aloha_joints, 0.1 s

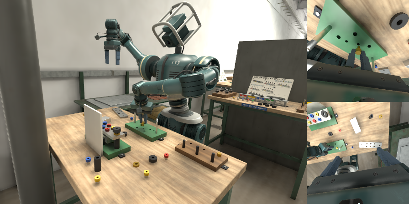R joints -12 128 43 114 -45 96 -134, 324 -263 376, 0 0 -100, 0 -100 0, 110. L joints 87 22 -102 115 -81 68 -61, 280 -6 68, -30 -18 -94, 50 -86 0, 17. Torso joints 429. Base. Camera 854 651 402, -68 -69 -25, -72 69 5
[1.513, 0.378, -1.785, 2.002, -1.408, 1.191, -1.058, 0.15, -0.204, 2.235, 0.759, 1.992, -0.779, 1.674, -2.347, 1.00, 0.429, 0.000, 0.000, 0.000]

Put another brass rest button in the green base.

[1.504, 0.379, -1.793, 2.002, -1.421, 1.184, -1.058, 0.00, -0.204, 2.235, 0.759, 1.992, -0.779, 1.674, -2.347, 1.00, 0.429, 0.000, 0.000, 0.000]
